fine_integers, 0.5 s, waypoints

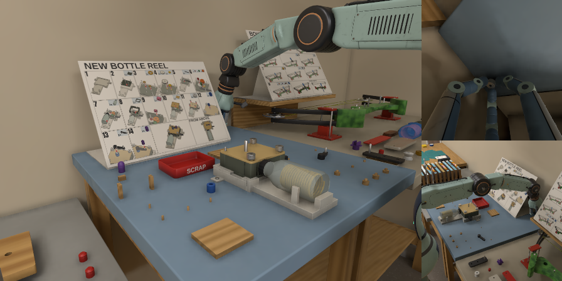R 797 -23 20, 36 7 -93, -50 86 -13, 17, tips 0 -16 147, 14 8 147, -14 8 147. Base. Camera -22 610 243, 77 -58 -26, -60 -80 -1
79725,-2276,1995,-7510,26584,-487,1688,0,-1638,14690,1414,818,14669,-1431,841,14704,0,0,0

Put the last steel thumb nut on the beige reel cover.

75737,-3518,1777,-7914,28174,-279,1637,0,-1630,14692,1428,814,14692,-1350,836,14609,-3,1,0
